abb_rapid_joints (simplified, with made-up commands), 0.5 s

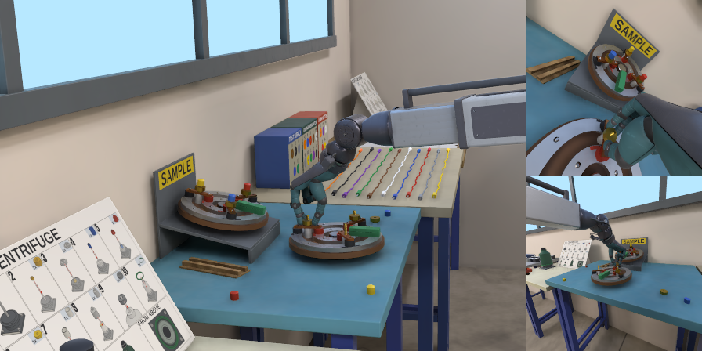R joints 17 83 119 -1 -46 2, 728 -188 923, -1 1 -100, 95 -31 -1, 16, tips 14 32 122, 24 63 123, 6 62 122, -8 28 66, -17 31 57. Torso joints 700. Base. Camera 369 1379 1369, 28 -94 -21, -96 -27 -4
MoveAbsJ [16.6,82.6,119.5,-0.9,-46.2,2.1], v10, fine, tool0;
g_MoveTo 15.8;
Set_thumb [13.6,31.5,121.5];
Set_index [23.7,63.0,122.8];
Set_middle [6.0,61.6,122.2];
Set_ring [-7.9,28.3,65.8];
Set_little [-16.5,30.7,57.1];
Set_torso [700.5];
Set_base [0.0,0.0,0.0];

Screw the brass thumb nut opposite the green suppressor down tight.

MoveAbsJ [7.6,83.2,168.9,-35.8,-71.8,76.8], v400, fine, tool0;
g_MoveTo 0.7;
Set_thumb [17.4,48.1,115.5];
Set_index [22.3,54.9,120.8];
Set_middle [6.0,54.3,119.5];
Set_ring [-7.9,28.3,62.7];
Set_little [-16.1,30.9,57.8];
Set_base [0.1,0.1,0.0];
